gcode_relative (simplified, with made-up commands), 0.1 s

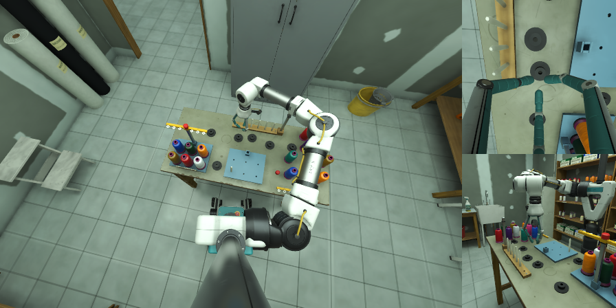R 600 -54 149, -1 0 -100, -80 60 1, 22, tips 0 -17 199, 15 9 199, -15 8 199. Base. Camera 74 -4 1038, 36 2 -93, 3 -100 0

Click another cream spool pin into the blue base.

G91 G1 X18.4 Y-4.4 Z0.5 A0.0 B0.0 C0.0 S21.6
